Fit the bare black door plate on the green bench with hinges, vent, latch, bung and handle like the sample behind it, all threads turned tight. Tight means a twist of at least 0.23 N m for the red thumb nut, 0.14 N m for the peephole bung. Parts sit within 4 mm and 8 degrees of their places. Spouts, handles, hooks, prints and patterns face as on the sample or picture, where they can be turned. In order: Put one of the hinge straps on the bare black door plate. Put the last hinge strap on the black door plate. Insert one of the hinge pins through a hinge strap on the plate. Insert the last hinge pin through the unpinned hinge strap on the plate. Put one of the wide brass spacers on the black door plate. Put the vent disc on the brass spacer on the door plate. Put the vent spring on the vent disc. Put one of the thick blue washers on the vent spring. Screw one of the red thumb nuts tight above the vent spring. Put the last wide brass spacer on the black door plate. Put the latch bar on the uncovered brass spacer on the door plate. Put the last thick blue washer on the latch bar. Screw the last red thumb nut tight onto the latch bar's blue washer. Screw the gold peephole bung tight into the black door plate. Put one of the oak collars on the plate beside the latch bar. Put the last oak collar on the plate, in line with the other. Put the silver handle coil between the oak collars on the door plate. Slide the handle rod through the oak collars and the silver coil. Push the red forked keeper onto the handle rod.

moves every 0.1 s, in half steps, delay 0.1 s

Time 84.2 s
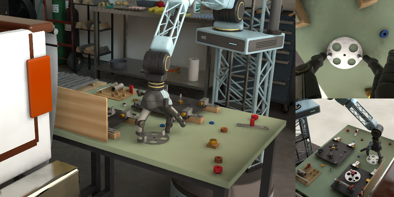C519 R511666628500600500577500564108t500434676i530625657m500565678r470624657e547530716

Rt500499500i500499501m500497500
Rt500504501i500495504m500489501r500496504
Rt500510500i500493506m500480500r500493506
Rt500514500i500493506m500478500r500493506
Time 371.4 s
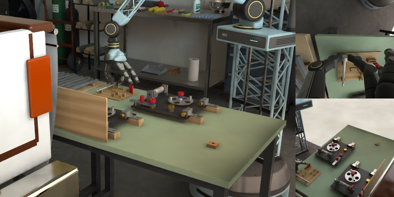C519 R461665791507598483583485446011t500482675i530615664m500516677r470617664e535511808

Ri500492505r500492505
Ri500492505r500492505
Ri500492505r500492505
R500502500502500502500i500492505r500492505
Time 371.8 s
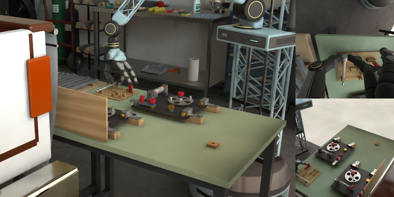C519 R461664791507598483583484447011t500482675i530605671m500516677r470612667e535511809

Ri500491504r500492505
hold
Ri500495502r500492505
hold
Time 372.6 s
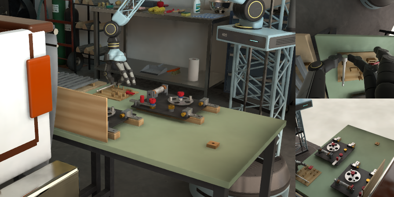C519 R461665791507598483583485447011t500482675i530594676m500516677r470603673e535511808

hold
R500496500r500496502
R500492500
R502480500
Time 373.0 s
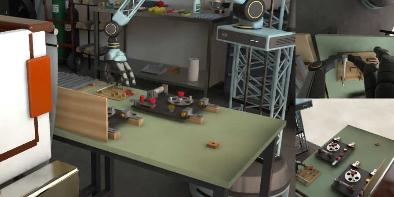C519 R461664791506598483583486447011t500482675i530594676m500516677r470596676e536510808

R502466500
R506446500e522466497
R510428498e532452497
R518416498498500500500e540440503
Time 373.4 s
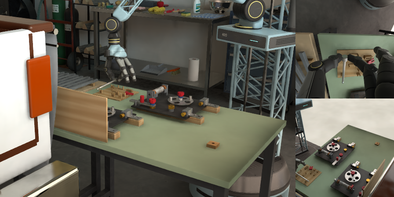C519 R462655791506598484583486446011t500482675i530594676m500516677r470595677e541502808

R526408499
R538408499498500500500
R546410497
R556418495498500500500
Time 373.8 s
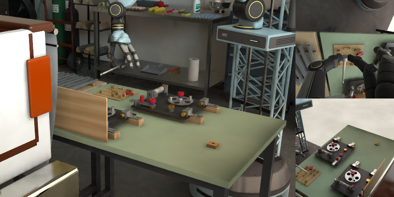C519 R469636790505598482583486447011t500482675i530594676m500516677r470595677e552487810

R562424495e568432506
R572434496498500500500e572436504
R580442494
R588454494500498500500
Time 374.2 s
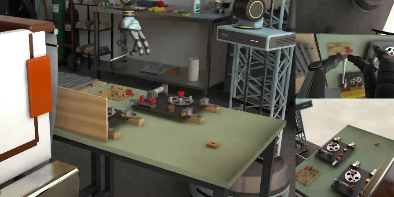C519 R486618789504598481583486447011t500482675i530594676m500516677r470595677e568472812

R592464494498498500500
R596478494498500500500
R598490494
R598504492
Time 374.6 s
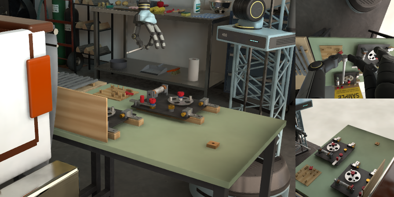C519 R504613788503598480584487447011t500482675i530594676m500516677r470595677e584461816

R596516492498500500500
R592528494
R588540494e520490500
R582552494498500500500e502500496
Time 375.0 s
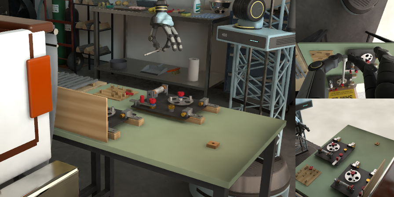C519 R525618787503598479584487447011t500482675i530594676m500516677r470595677e591457818

R576562494e484508498
R564572498498500500500e462518499
R556580497e442528505
R542572499498500500500e436532512
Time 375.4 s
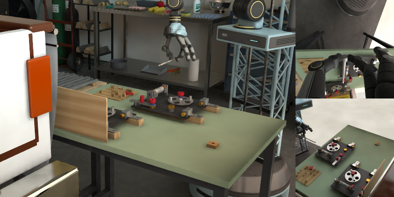C519 R540633786502598478584486447011t500482675i530594676m500516677r470595677e584461817

R526556501
R518546500
R516546500498498500500
R514544500
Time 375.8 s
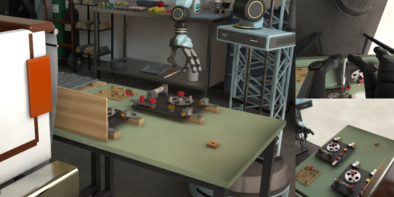C519 R547647785502598478584486447011t500482675i530594676m500516677r470595677e570468822

R510540500
R506526498
R502512498
hold
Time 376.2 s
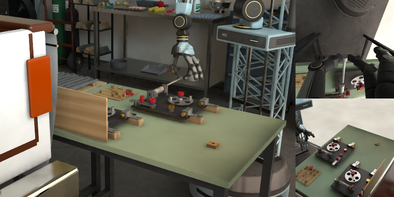C519 R548653785502597478584486448011t500482675i530594676m500516677r470595677e561473828

R500500500498500502500
R500498500
hold
hold
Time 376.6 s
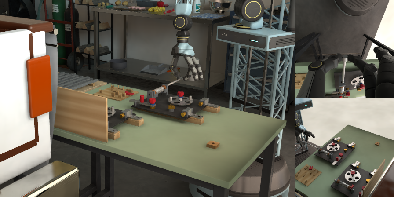C519 R548653786502597477584486448011t500482675i530594676m500516677r470595677e560474830

hold
hold
R498504498
R496508494
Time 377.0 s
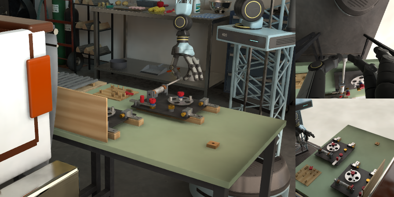C519 R548653785502597477584486448011t500482675i530594676m500516677r470595677e560474830

R494508492498502500500
R494506492
R494504494
R494502492
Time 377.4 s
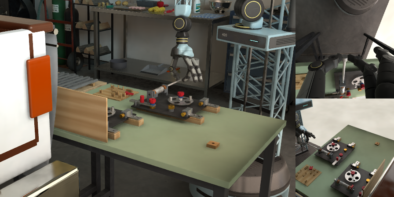C519 R547655784501597476584486447011t500482675i530594676m500516677r470595677e558476830

R496500494
R498500496
R498498498
hold
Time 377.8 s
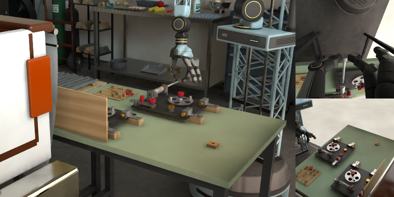C519 R546655782502597476584486447011t500482675i530594676m500516677r470595677e558476829

hold
R500500500
hold
R498500496
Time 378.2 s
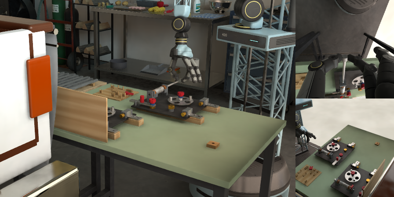C519 R546655782502597476584486447011t500482675i530594676m500516677r470595677e558476829

R494498490
R488498484
R485498478
R483498470e505502468
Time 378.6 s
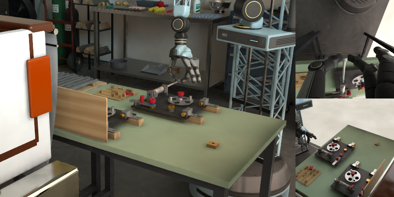C519 R544655780502597476584486447011t500482675i530594676m500516677r470595677e559476825

R479498463e503504466
R473500459e503506464
R471500457e503508464
R471500455e503508466
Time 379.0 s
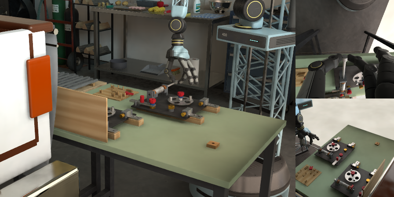C519 R539655772502597476584485447011t500482675i530594676m500516677r470595677e559478816

R473498455e503508468
R475498461500500502500e503508470
R479500465e503508474
R483500472e501508478
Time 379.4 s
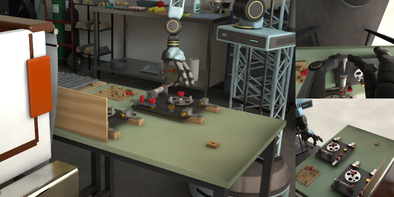C519 R534655762502597476584486447011t500482675i530594676m500516677r470595677e560479809

R485498478e502506482
R486498480e502504486
R486498480e500506486
R486498482e500504488
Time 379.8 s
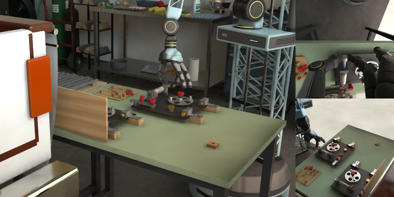C519 R530655757501597476584486447011t500482675i530594676m500516677r470595677e561480805

R488500482
R490500482
R490500484
R490498486
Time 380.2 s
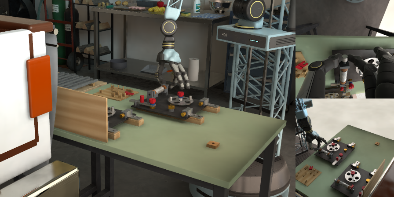C519 R528655753501597476584486447011t500482675i530594676m500516677r470595677e561482802

R492498488
R494500492
R496500496
hold
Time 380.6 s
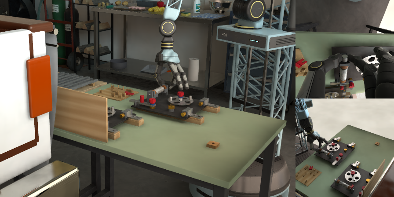C519 R526655751501597477584486447011t500482675i530594676m500516677r470595677e561482800

hold
R498500496t500514494m500478491
Rt500501500m500499500
Rt500499500m500501500
hold
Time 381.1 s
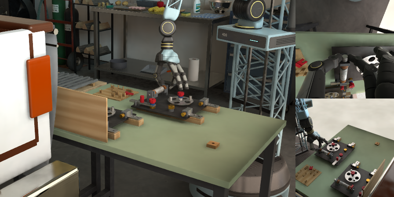C519 R527655751501597476583486447015t500481675i530594676m500519678r470595677e561482800

Rt500499500
Rt500498500m500500499
Rt500494500i500502499m500504499r500502499
Rt500491501i500515492m500507500r500516491
Rt500490501i500520489r500519489
Rt500489502i500517490r500519488
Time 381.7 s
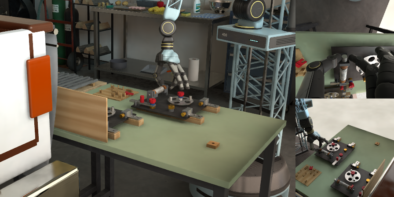C519 R527655751501597476584486447026t500475675i530606670m500524677r470607670e561482800

R498494500t500492501i500514490m500501501r500515489
R500484502t500499500i500512491r500512491
R496472504t500503500
R488464506502502500500i500506496r500504497
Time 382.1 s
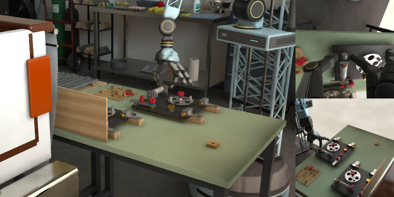C519 R526652751501597476584486447032t500470676i530622659m500525678r470624658e563480801

R470462511502506502500t500501500m500502500r500501499
R450468517504510504500
R429478522504514504500
R417488526506516504500i500501499r500502498e502508480
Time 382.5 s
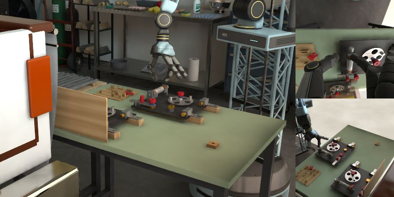C519 R515645755497598478580489441033t500471676i530623658m500527678r470623659e567477800

R413496528506516506500e497518474
R411502526506516506500
R413510526508516506500i500502498
R415518526508516506500
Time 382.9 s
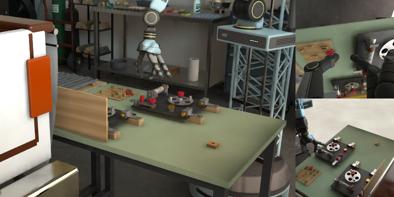C519 R494646761491598485571496430033t500471676i530623659m500527678r470623659e565482795

R429524522506514506500
R446524517504512504500
R468518511504508504500
R488508504
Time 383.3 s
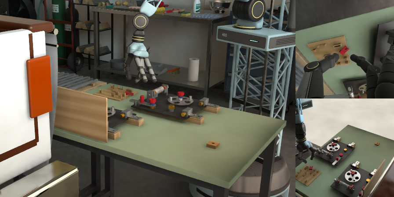C519 R484651765488599488566499425033t500471676i530623659m500527678r470623659e560489791

R498500500
hold
hold
hold
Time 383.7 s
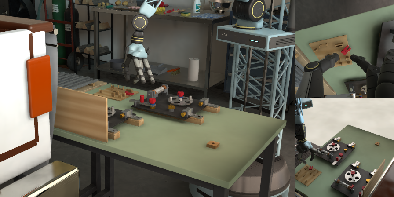C519 R483651764487599489566500425033t500471676i530623659m500527678r470623659e560489791

hold
hold
R496506496502508496500t500498500m500501500
R490510494504516494500
R484516488506522490500
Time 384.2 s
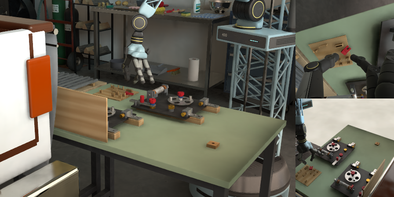C519 R482652764489599491562500421035t500470676i530623659m500528678r470623659e560491787

R480520486508526488500e502548436
R480522486510528488500
R482526486508526488500
R486530492506518490500
